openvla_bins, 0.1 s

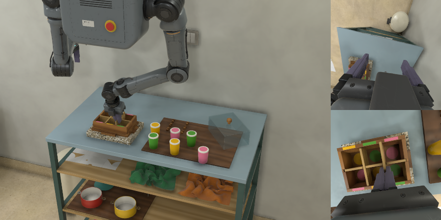R -239 49 2313, 11 67 74, 94 16 -29, 5. L -501 -251 2470, 1 87 50, 29 -48 83, 94. Base. Camera 1288, 0 -87 -50

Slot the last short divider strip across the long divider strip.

128 130 129 128 128 128 0 128 128 128 128 128 128 255 128 128 128
